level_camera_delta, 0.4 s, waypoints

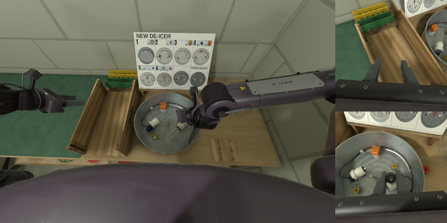R 78 498 299, -16 79 59, 97 0 26, 19. L -392 436 315, 34 77 54, 85 0 -53, 43. Base. Camera 686, 0 86 51, 100 0 0

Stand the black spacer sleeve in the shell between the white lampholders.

R427515494500504500481 L500500499 B500500500
